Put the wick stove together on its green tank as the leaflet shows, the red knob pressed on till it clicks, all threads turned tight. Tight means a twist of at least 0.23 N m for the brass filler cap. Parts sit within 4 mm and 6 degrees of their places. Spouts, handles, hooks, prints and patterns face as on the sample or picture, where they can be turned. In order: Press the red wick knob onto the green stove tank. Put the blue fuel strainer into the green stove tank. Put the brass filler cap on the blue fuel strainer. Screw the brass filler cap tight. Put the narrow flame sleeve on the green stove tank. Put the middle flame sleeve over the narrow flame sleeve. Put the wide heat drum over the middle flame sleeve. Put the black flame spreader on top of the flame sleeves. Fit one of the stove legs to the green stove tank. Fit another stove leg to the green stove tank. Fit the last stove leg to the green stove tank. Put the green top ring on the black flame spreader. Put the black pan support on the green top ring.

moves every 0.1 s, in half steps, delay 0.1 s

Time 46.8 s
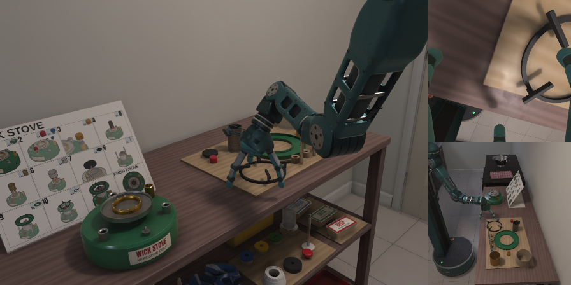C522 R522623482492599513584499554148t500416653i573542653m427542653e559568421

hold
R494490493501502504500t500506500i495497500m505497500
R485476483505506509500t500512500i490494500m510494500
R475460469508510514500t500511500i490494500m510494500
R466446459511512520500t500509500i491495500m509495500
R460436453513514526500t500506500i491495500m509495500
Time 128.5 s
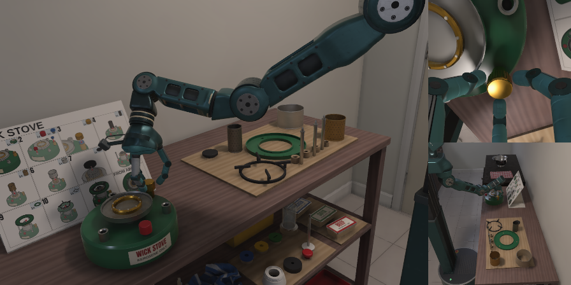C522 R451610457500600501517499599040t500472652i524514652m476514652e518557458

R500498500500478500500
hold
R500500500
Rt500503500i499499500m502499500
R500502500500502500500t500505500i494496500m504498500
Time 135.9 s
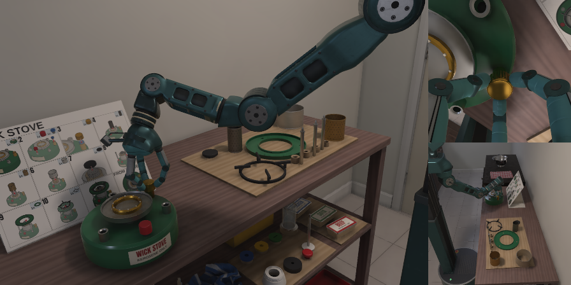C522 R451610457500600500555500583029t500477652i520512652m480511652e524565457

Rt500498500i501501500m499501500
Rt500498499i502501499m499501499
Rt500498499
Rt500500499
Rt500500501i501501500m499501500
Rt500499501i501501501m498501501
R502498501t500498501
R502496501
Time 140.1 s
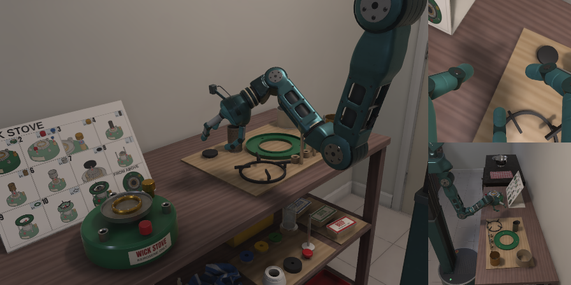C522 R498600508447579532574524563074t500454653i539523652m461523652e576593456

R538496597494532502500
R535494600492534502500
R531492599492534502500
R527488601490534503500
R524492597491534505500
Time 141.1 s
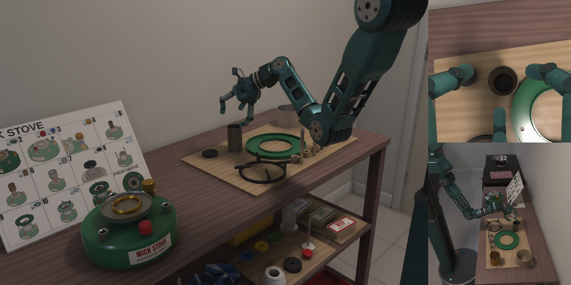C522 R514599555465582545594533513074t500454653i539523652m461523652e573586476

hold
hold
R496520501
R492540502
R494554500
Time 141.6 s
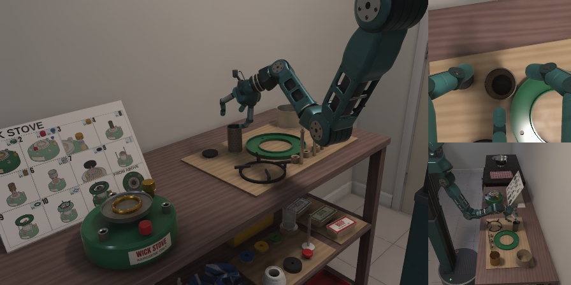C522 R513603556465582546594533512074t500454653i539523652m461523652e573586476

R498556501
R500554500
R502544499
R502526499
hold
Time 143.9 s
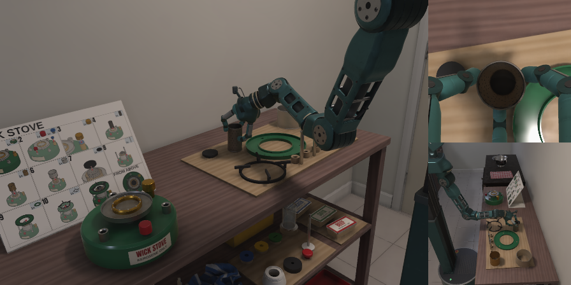C522 R513615556465582545594533512053t500466652i533519652m472516651e574588472

R479456466501492504500i483489495m507496498
R467458438501488504500i484489495
R457462423501484504500t500513496i485489495
R452468413502482506500i485489495m506497498
R449470410502480506500i485488494
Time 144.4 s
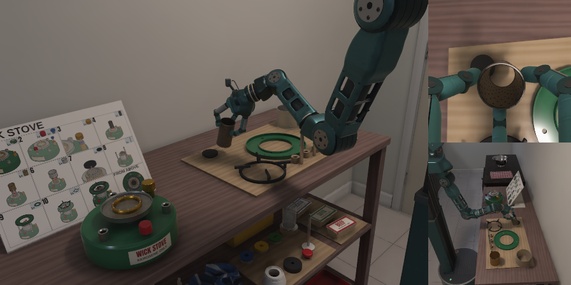C522 R505605542459580542591535522051t500466652i533519652m474515651e574589468

R451472408500480506500i485488494
R449472410500480506500i485488494m506497498
R449472408501478504500i485488495
R448472406501476502500i486487495m506497499
R449472408501476502500i486487495m506498499
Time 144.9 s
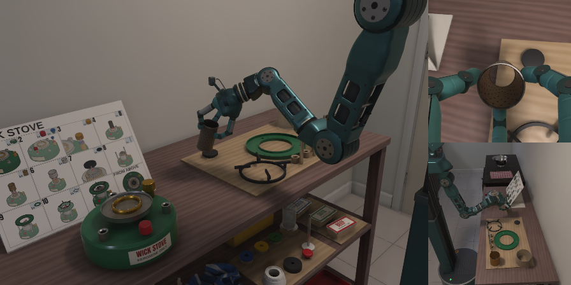C522 R491597517448578534584539539051t500466652i533519652m474515651e572591460

R449472408499476502500i486487494m506498498
R449472408499476502500i486486494m506498498
R449472408500476500500t501513496i486486494m506498498
R449472408500476500500t501513496i486486495m505498499
R449474408500476500500t501513496i486486495m505498499
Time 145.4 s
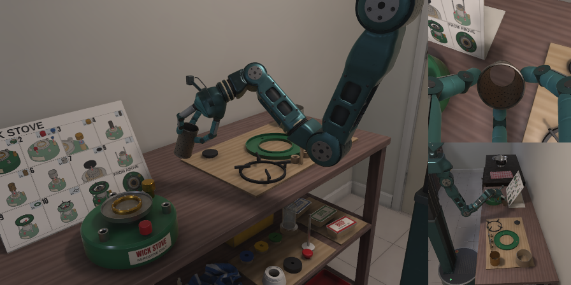C522 R477590492441578522573539556051t500466652i533519652m474515651e567591457

R447476409499476498500t501513496i486486495m505498499
R447478409499476498500t501513496i486486494m505498498
R446478407499478496500t501513496i486485494m505499498
R448480406500480494500t501513496i486485494m504499499
R448482406502480491500t501513496i487485494m504499499
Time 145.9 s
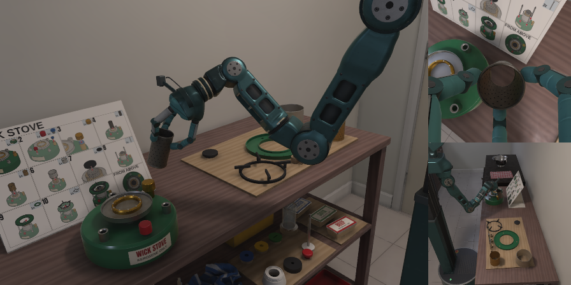C522 R462584467440580510561537570051t500466652i533519652m474515651e556588455

R446486405501482489500t501513496i487485494m504499499
R446488407501484487500t501513496i487485494m504499499
R449492410501484487500t501513496i487485494m504499499
R453498415501486489500t501513496i487485494m504499499
R462508436500490492500t501513496i487485494m504499499
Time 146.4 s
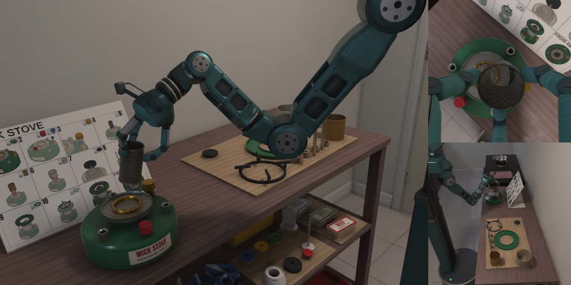C522 R448582442449586503553529580051t500466652i533519652m474515651e539580449

R477512459498492494500t501513496i487485494m504499499
R492508484t501513496i487485494m504499499
R499502498t501513496i487485494m504499499
Rt501513496i487485494m504500499
Rt501513496i487485494m504500499
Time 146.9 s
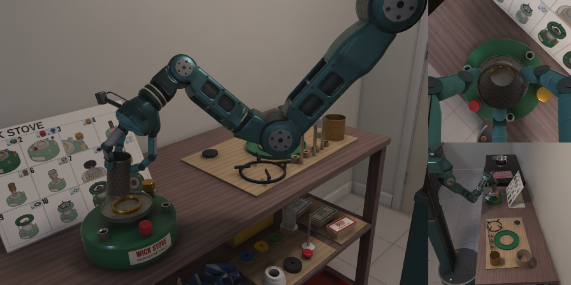C522 R444584434452588500550528582051t500466652i533519652m474515651e534576445

R500500500t501513496i487485494m504500499
R500504500501500496500t501513496i487485494m504500499
R500508500499500488500t501513496i487485494m504500499
R500512500499500482500t501513496i487485494m504500499
R498516501498500478500t501513496i487485494m504500499
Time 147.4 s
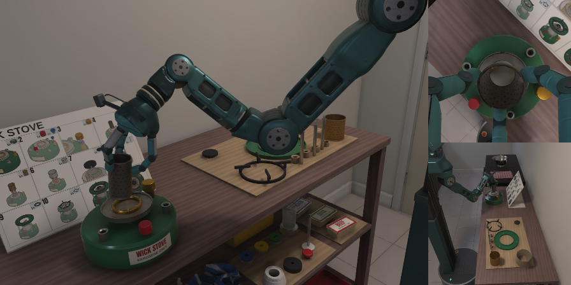C522 R444585434457590500552525582051t500466652i532519652m474515651e533575445

R499522498499500482500t501513496i487485494m504500499
R500524500499500490500t501513496i487485494m504500499
R500522500t501513496i487485494m504500499
R500516500499500498500t501513496i487485495m504500500
R500514500t501513496i487485495m504500500
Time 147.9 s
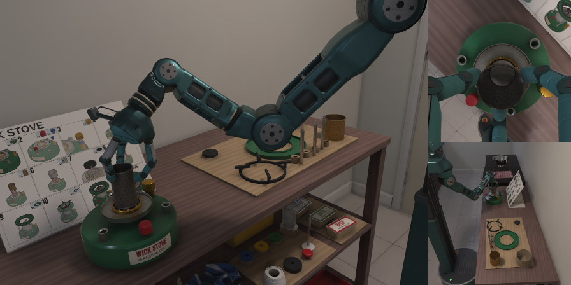C522 R444591434468595499555519582051t500466652i532519652m474515651e529572445

R500512500t501513496i487485494m504500499
R502508499t501513496i487485494m504500499
Rt501513496i487485494m504500499
R502502501t501513496i487484494m504500499
Rt501513496i487485494m504500499
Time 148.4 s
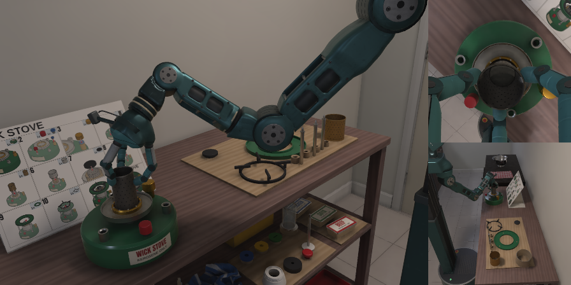C522 R444593434468595499555519582051t500466652i532519652m474515651e530573445

R500502500t501510497i489490496m503500499
Rt500503499i497496499m501500500
Rt500499500i501500500m499500500
Rt500499500m499501500
Rt500498500i501501500m498501500
Rt500498500i502501500m497502500
Rt500494500i505503500m493504501
Rt500489500i509505500m488507501
Rt500485500i513508500m484509501
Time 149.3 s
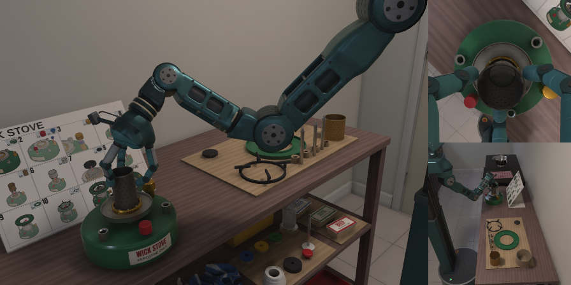C522 R444594434468595499555519582062t500460652i537521652m469518652e530573445

Rt500483500i515508500m483510500
Ri509505500m488507500
Ri504502500
Rt500498500
hold
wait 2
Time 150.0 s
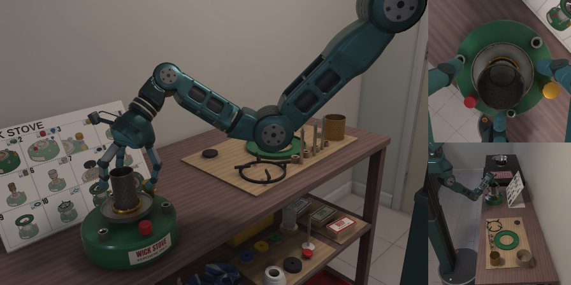C522 R444594434468595499555519582100t500441653i551529652m450529652e530573445

R500496500
R501480502
R503462505
R520452520501504504500
R538454535502510508500
R557472551503514510500
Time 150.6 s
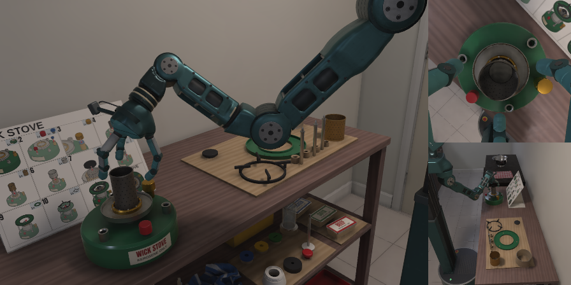C522 R445587436467594500555520581100t500441653i551529652m450529652e529572446

R565486559501514512500
R571498564502516514500
R574506567502516514500
R575512571502518514500
R575514571502518514500
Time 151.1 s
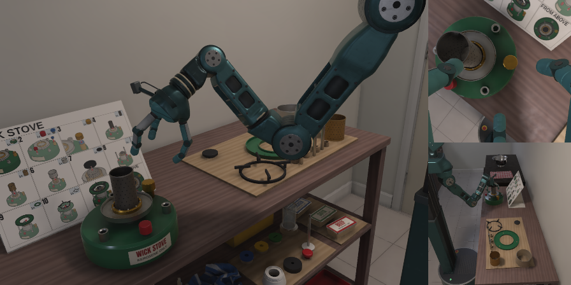C522 R462583452456590506563526573100t500441653i551529652m450529652e545583451

R577512573501518512500
R577510573501520510500
R577510573500522508500
R577510573500522508500
R577506571500524506500
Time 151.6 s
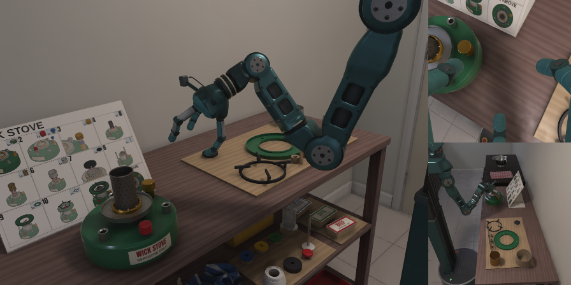C522 R483586471448584515572533561100t500441653i551529652m450529652e566591452

R577504571499524504500
R577504573499526502500
R575504573500528500500
R575502573500528500500
R577498573500528500500
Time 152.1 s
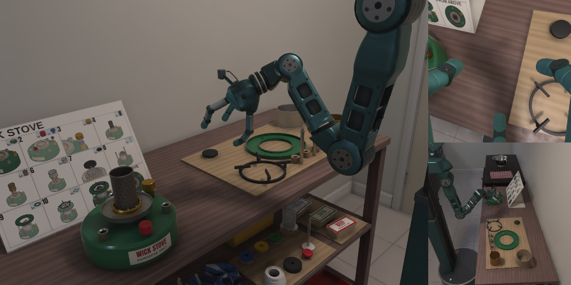C522 R504587491449582526582538543100t500441653i551529652m450529652e579594450

R577498573499530498500
R577498571499532498500
R577496571501532498500
R577496571501532498500
R577496571502530499500
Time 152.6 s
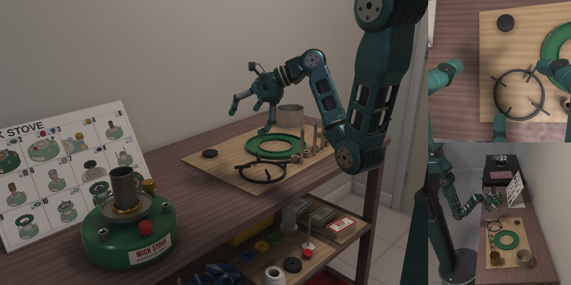C522 R525586510458582538591538519100t500441653i551529652m450529652e583594450

R577496571502530499500
R579496570502530499500
R581496570501530498500
R580496568502528499500
R580498566502528499500
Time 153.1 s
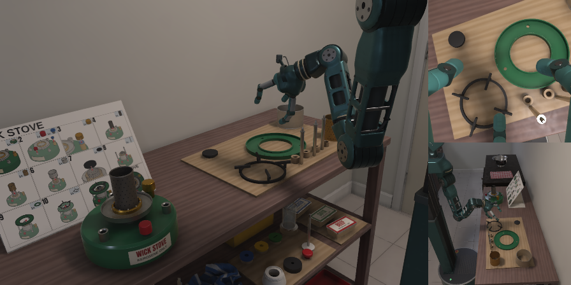C522 R547585529470582549592538494100t500441653i551529652m450529652e586593455

R582498565502528499500
R583496565501526498500
R583496565501526498500
R585498562501526498500
R584498560499524496500
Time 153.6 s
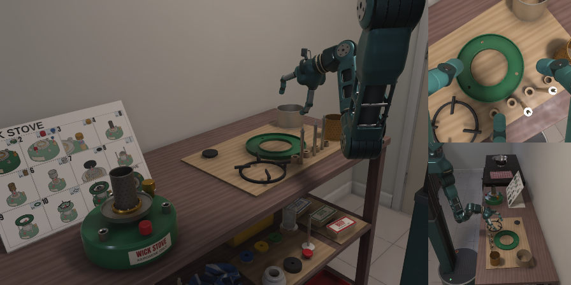C522 R569585547483581556588538472100t500441653i551529652m450529652e590592464

R586498560499524496500
R586502560499522496500
R584510558501522496500
R579520556501522496500
R575530550501520496500
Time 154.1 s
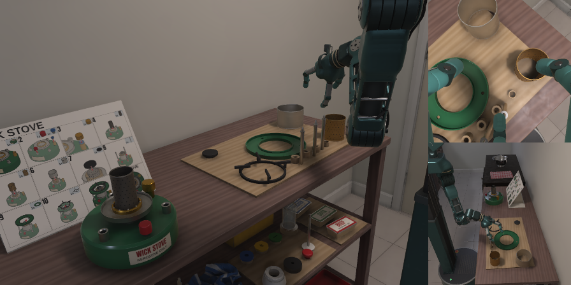C522 R592585563497582557581535454100t500441653i551529652m450529652e596588474

R563548541501516496500
R548560533501514498500
R527558518
R512546507
R502526501
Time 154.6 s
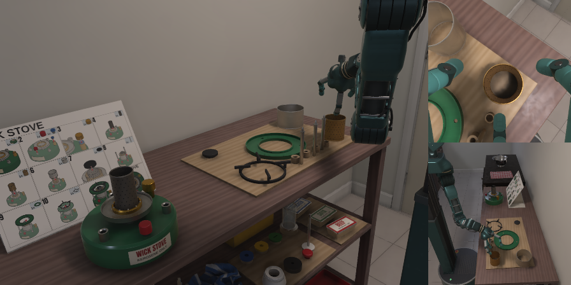C522 R608598573507582557575533443100t500441653i551529652m450529652e599587475

hold
hold
R498500499500502500500
hold
R500500500
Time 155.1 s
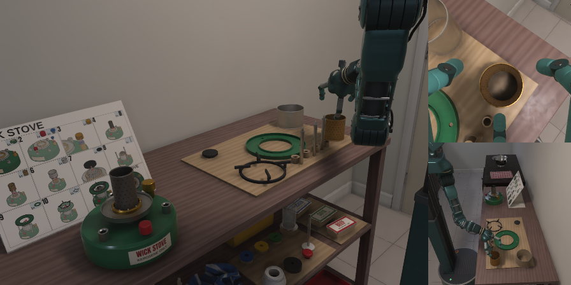C522 R608601573507582557575533443100t500441653i551529652m450529652e598588473

R500502500
R500514500499500498500
R498528501
R498542501
R500550500
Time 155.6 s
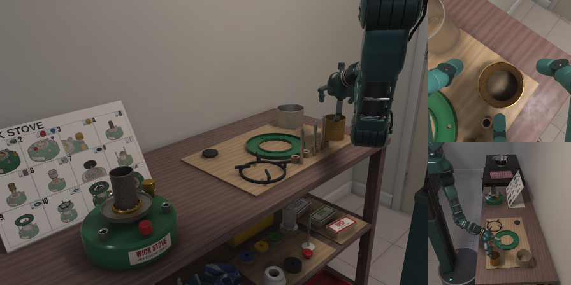C522 R608604573508582557575533442100t500441653i551529652m450529652e597588472

R500552500
R500550500
R500544500
R499534498
R500518500
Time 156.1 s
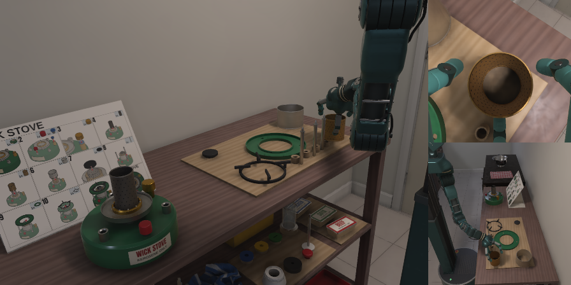C522 R608618573508582557575533443100t500441653i551529652m450529652e596590469

hold
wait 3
Rt500503500i497498500m503498500
Rt500505500i495497500m505497500
Rt500505500
Rt500504500i495497500m505497500
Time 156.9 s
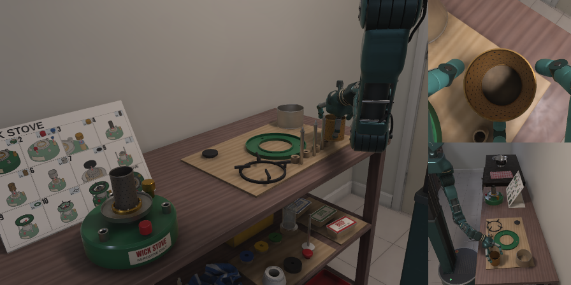C522 R608620573508582557575533443095t500444653i549528652m452528652e596590469

Rt500504500i495497500m505497500
Rt500504500
Rt500505500i499500500m500500501
Rt500503500i496497500m504498500
Rt500507499i489494499m511494499
Rt500511498i482490497m518490496
R500498500t500512498
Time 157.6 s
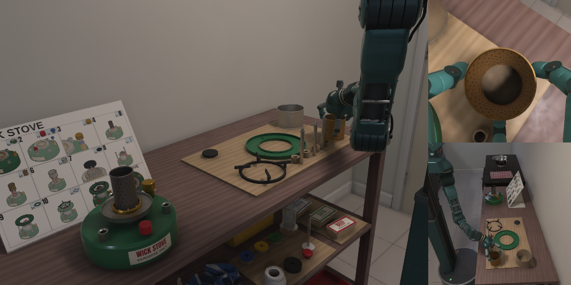C522 R608619573508582557575533443083t500450653i544525652m458524653e596590469

R499482498i483490497m515492497
R499462498m513493498
R496442499500498500500i482490497m510495499
R491428498t500511499i484490497m506497499
R483422492500496500500
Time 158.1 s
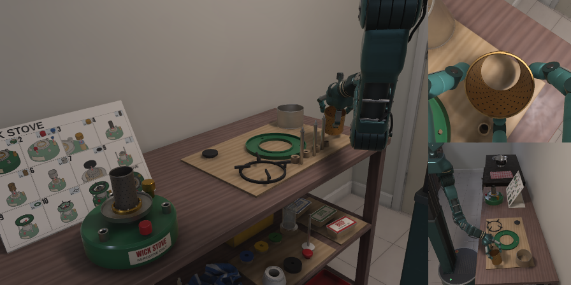C522 R607610573507582557576532443075t500451652i542524652m465520651e597589470

R472424487501492502500
R457430480501490502500i485490497
R446436475501488502500i485489497
R434448470501484502500i485489497
R425460466499480502500i486489497
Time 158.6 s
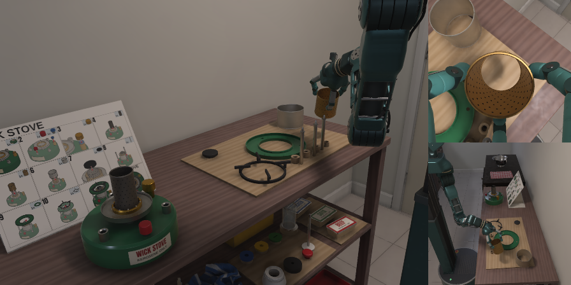C522 R595591567501582557580534451075t500451652i542524652m464521651e595588474

R417474462501478504500i486488497
R413484459501478504500i486488497
R407494454501476504500i486488497
R405496453501476504500i486487497
R408498448501474504500i486487497
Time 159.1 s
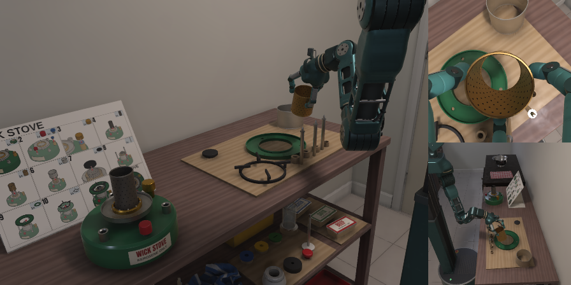C522 R573587558488582557587536467075t500451652i542524652m464521651e591589470

R411498445501474504500i486487496m506497499
R414498440501474502500i486486496m506497499
R415496438500474500500i486486496m506498499
R417492435500472500500i487486497m505498499
R420492432498472501500t501512498i487486497
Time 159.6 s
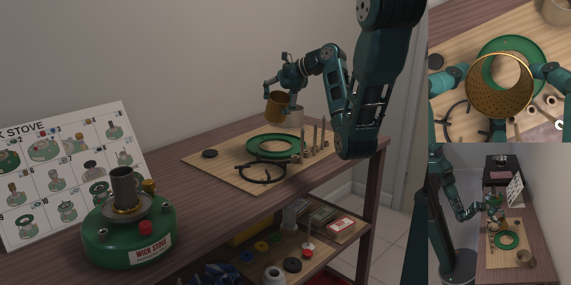C522 R549586542474581553592537489075t500451652i541524652m464521652e586592463

R421492430498472501500t501512498i487486496
R425492427498472501500t501512498i487486496
R428490424498470501500i487485496
R428488424499470502500i488486497m505498499
R429488421499470502500t501512498i488486497
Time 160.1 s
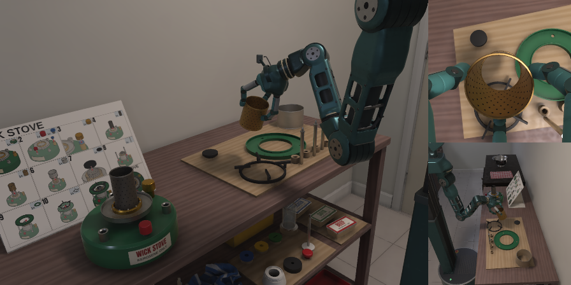C522 R528584522462582543592537513075t500452652i541524652m464521652e582593459

R431490421498470501500t501512498i488486497
R433488420500470500500t501512498i487485497
R433486420500472500500t501512498i487485496
R433486420498472501500t501512498i488485497m504498500
R431486421498472501500t501512498i488485497
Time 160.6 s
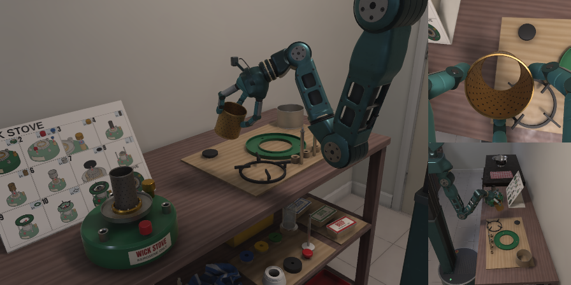C522 R509581501452582531586536536075t500452652i541524652m463521652e577593457

R431484421500474500500t501512498i487485496
R431482421500474500500t501511498i487485496m506497499
R431484421501474498500t501511498i487485496m506497499
R429482421501476498500t501511498i488485497
R428480424501478496500t501511498i488485497
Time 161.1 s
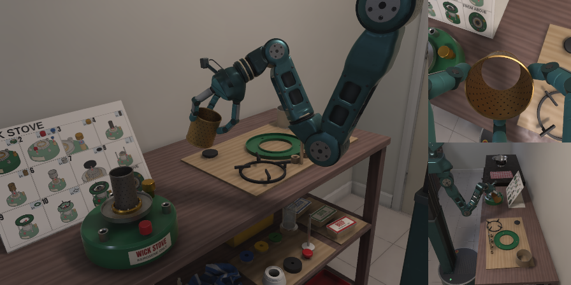C522 R490577479448583520575534556075t500452652i541523652m462522652e566590457

R427480426501478496500t501511498i488485497
R427478426500478494500i488485497
R427478426500480492500i488485497
R427476426499482490500i488485497
R427476426499482490500i488485497
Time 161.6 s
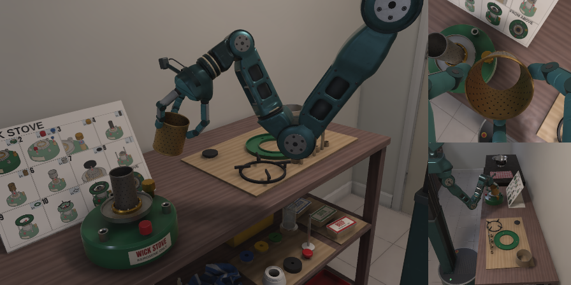C522 R470572459451586510566529570075t500452652i541523652m462522652e547583455

R427476428499482490500i488485497
R428478430499482490500i488485497
R429482434499484490500i488485497
R434486439497484490500i488485497
R450496453498488492500i488485497
